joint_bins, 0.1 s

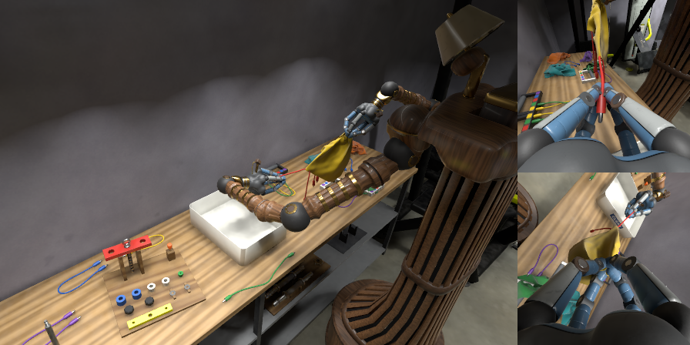R joints 49 75 -73 140 86 -70 81, 484 29 418, 12 67 -74, 97 6 21, 0, tips 0 -4 177, 9 5 178, 6 15 169, -9 12 178. L joints 78 61 -91 74 143 -102 34, 553 389 241, -20 -97 -12, -71 6 70, 0, tips 0 6 182, 10 -2 184, -1 -9 182, -11 0 182. Torso joints 399. Base. Camera -479 1331 1170, 66 -52 -54, -59 -81 5

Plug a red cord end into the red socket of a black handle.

128 128 128 128 128 128 128 1 128 128 128 128 128 128 128 128 128 128 128 128 128 128 128 128 128 128 128 0 128 128 128 128 128 128 128 128 128 128 128 128 128 128 128 128
